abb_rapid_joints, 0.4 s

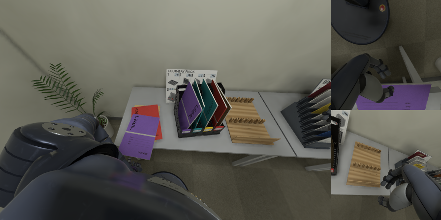R joints 80 76 -62 110 75 -82 35, 513 -382 1247, -9 0 -100, 99 -5 -9, 22, tips 15 28 124, 23 65 125, 6 65 125, -10 40 66, -22 39 60. L joints 27 44 -123 112 -6 -84 -14, 147 295 787, 56 67 -49, 28 40 87, 26, tips 15 -26 124, 23 -67 125, 7 -68 125, -10 -40 66, -21 -39 59. Torso joints 863. Base. Head 26 54. Camera 116 31 1565, 52 25 -81, 43 -90 0
T_ROB_R: MoveAbsJ [79.8,75.5,-62.2,109.7,74.6,-81.8,35.4], vmax, fine, tool0;
T_ROB_R: g_MoveTo 22.1;
T_ROB_R: Set_thumb [14.8,28.1,124.5];
T_ROB_R: Set_index [23.5,64.9,125.2];
T_ROB_R: Set_middle [6.3,65.5,125.5];
T_ROB_R: Set_ring [-9.7,39.7,66.4];
T_ROB_R: Set_little [-21.6,39.1,59.6];
T_ROB_L: MoveAbsJ [27.2,44.0,-122.8,112.0,-5.5,-84.4,-14.3], vmax, fine, tool0;
T_ROB_L: g_MoveTo 25.8;
T_ROB_L: Set_thumb [15.5,-26.4,123.9];
T_ROB_L: Set_index [23.2,-66.9,125.2];
T_ROB_L: Set_middle [6.6,-67.6,124.9];
T_ROB_L: Set_ring [-10.0,-40.4,65.9];
T_ROB_L: Set_little [-21.1,-39.3,59.3];
Set_torso [863.4];
Set_base [0.0,0.0,0.0];
Set_head [25.7,54.4];

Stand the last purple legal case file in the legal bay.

T_ROB_R: g_MoveTo 22.0;
T_ROB_R: Set_thumb [14.6,28.2,124.5];
T_ROB_R: Set_ring [-9.7,39.6,66.1];
T_ROB_R: Set_little [-21.3,39.2,59.1];
T_ROB_L: MoveAbsJ [26.7,41.9,-124.8,106.9,-6.7,-81.9,-17.9], vmax, fine, tool0;
T_ROB_L: g_MoveTo 26.2;
T_ROB_L: Set_thumb [15.5,-26.6,123.7];
T_ROB_L: Set_middle [6.6,-67.4,124.9];
T_ROB_L: Set_ring [-10.1,-40.4,65.8];
T_ROB_L: Set_little [-20.8,-39.3,59.1];
Set_head [25.8,54.5];
